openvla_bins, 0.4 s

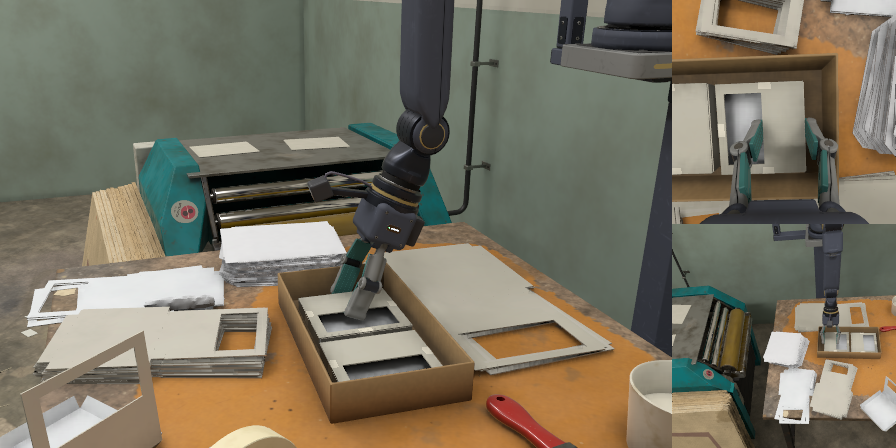R 18 93 857, -38 90 21, -27 -33 91, 52. Camera 402, 0 -94 -34

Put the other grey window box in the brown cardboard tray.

128 128 128 128 128 128 167
